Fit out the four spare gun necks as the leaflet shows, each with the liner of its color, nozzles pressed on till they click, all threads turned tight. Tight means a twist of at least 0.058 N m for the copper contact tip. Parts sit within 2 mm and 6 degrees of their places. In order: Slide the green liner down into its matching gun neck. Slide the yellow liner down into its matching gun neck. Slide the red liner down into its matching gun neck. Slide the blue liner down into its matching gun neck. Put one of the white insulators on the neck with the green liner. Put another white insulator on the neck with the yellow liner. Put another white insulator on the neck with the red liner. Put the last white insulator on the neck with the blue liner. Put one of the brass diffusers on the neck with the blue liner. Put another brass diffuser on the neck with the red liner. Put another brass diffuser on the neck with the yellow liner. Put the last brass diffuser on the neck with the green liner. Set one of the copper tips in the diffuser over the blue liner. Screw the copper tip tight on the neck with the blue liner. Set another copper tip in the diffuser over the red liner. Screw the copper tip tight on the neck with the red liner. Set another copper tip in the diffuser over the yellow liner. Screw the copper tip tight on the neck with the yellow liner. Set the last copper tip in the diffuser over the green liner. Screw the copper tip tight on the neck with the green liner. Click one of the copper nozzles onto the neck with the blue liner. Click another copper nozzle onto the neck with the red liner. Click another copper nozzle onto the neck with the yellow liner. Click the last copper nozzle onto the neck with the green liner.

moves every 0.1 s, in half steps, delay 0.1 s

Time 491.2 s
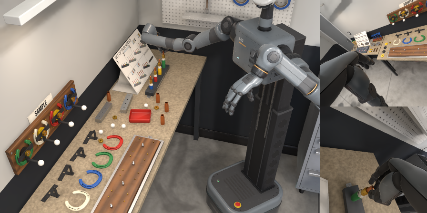C539 R499826804499600500587501549012t513532623i525562624m506558623r487542559e543773734 L574726525500600500590500544096t517513622i529394623m506393625r482393621e666734535

R504502501500398500500m500504501r500499505
R503500500500396500500t502500500m500498501r500500504
R501498499500396500500
R500498500500396500500t501503500i500498500m500499500
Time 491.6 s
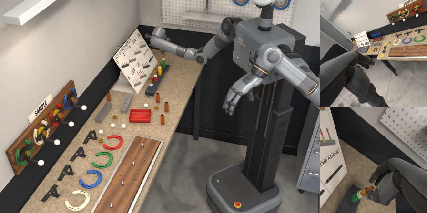C539 R499826805499600500529501596019t516530623i525564624m506565625r487540566e561792727 L574726525500600500590500544096t517513622i529394623m506393625r482393621e666734535

R499500501499396501500t500504500i500496500m500495500
R497500503499396501500i500496500m500495500
R499500501500396500500t500504500i500496500m500495500
R499500501500396500500t500499500i500496500m500495500
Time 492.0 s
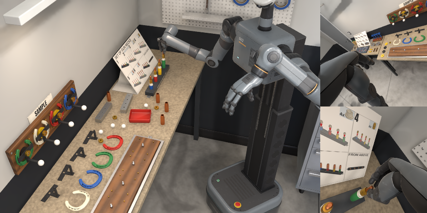C539 R499826805500600500453500588011t517533623i525560624m506560625r487540566e579799730 L574726525500600500590500544096t517513622i529394623m506393625r482393621e666734535

R499500501497396500500i500496500m500495500
R497498503496404502500i500495500m500495500
R497498503497440503500i500499500m500495500
R499498501499478501500t501505499i500498499m500499499
